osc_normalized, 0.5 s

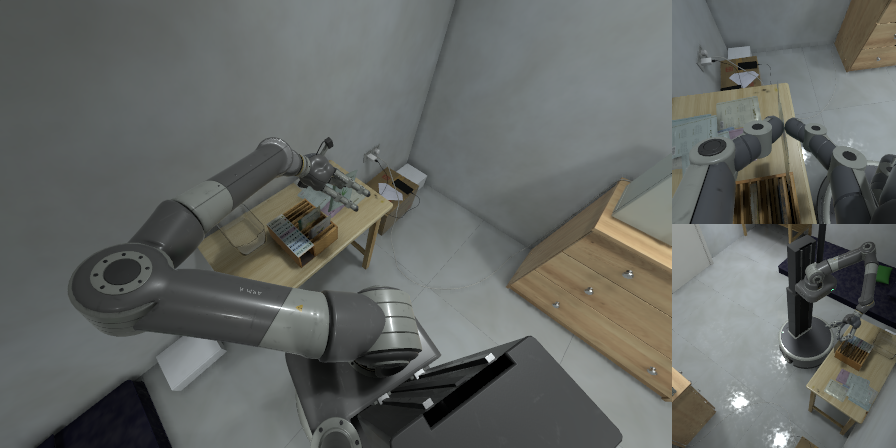R 533 -177 338, 9 -75 -65, -100 -8 -4, 0, tips 0 -13 177, 30 117 163, 0 11 180, -30 118 163. Base. Head -28 55. Camera 4 123 932, 51 -27 -82, -47 -88 0

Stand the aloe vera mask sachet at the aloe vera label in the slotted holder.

[-0.148, 0.454, -0.003, 0.029, 0.013, -0.131, 1.00, 0.000, 0.000, 0.000, 0.000, 0.000, 0.000, 0.000, 0.000, 0.000, 0.000, 0.000, 0.000, 0.000, 0.000, 0.000, 0.000, 0.000]
